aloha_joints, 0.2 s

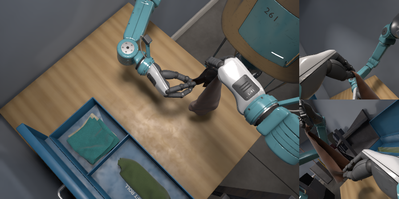R joints 37 36 -41 82 130 -71 -3, 397 -82 1054, -69 71 -13, 71 70 1, 0, tips 14 39 125, 23 47 125, 5 48 125. L joints 71 23 -48 96 116 -64 -23, 400 -45 1251, -29 -56 -78, -7 82 -57, 0, tips 12 -41 125, 22 -50 125, 4 -50 126. Torso joints 390. Base. Camera 682 9 1773, -22 -20 -96, -69 72 1
[1.244, 0.399, -0.834, 1.671, 2.018, -1.116, -0.400, 0.00, 0.012, -0.041, 0.125, 0.022, -0.050, 0.125, 0.004, -0.050, 0.126, 0.638, 0.620, -0.713, 1.435, 2.273, -1.234, -0.057, 0.00, 0.014, 0.039, 0.125, 0.023, 0.047, 0.125, 0.005, 0.048, 0.125, 0.390, 0.000, 0.000, 0.000]

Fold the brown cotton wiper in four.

[1.236, 0.463, -0.843, 1.759, 1.933, -1.018, -0.287, 0.00, 0.017, -0.059, 0.118, 0.020, -0.037, 0.120, 0.005, -0.044, 0.122, 0.612, 0.648, -0.693, 1.489, 2.255, -1.150, -0.044, 0.00, 0.017, 0.058, 0.117, 0.020, 0.037, 0.121, 0.005, 0.043, 0.122, 0.389, 0.000, 0.000, 0.000]
